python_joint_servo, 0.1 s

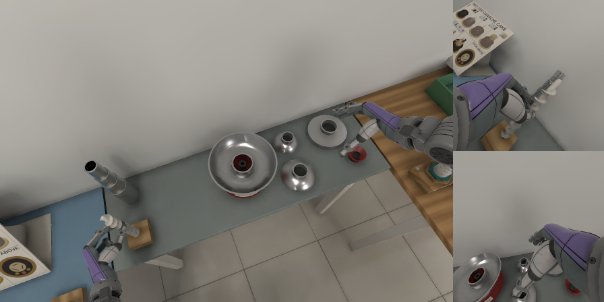R joints 126 50 -71 90 -101 58 -111, 670 -149 268, 14 63 -76, 98 -22 0, 96, tips 15 -12 123, 21 106 124, 4 106 125, -13 107 122. L joints 148 100 -126 117 3 -31 162, 561 450 163, 84 -42 -34, -44 -90 0, 6, tips 15 -35 124, 24 -55 126, 7 -56 125, -10 -40 61. Torso joints 282. Base. Camera 377 139 825, 47 -1 -88, -16 -98 -8
right.servo_j([2.200, 0.872, -1.239, 1.575, -1.763, 1.018, -1.943])
right.gripper.move(0.096)
right.move_thumb(0.015, -0.012, 0.123)
right.move_index(0.021, 0.106, 0.124)
right.move_middle(0.004, 0.106, 0.125)
right.move_ring(-0.013, 0.107, 0.122)
left.servo_j([2.578, 1.744, -2.192, 2.038, 0.059, -0.540, 2.823])
left.gripper.move(0.006)
left.move_thumb(0.015, -0.035, 0.124)
left.move_index(0.024, -0.055, 0.126)
left.move_middle(0.007, -0.056, 0.125)
left.move_ring(-0.010, -0.040, 0.061)
torso.move(0.282)
base.move(0.000, 0.000, 0.000)

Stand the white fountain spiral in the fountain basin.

left.servo_j([2.556, 1.753, -2.110, 2.054, 0.171, -0.552, 2.722])
left.gripper.move(0.000)
left.move_thumb(0.015, -0.041, 0.122)
left.move_index(0.023, -0.051, 0.125)
left.move_middle(0.006, -0.055, 0.124)
left.move_ring(-0.010, -0.041, 0.059)
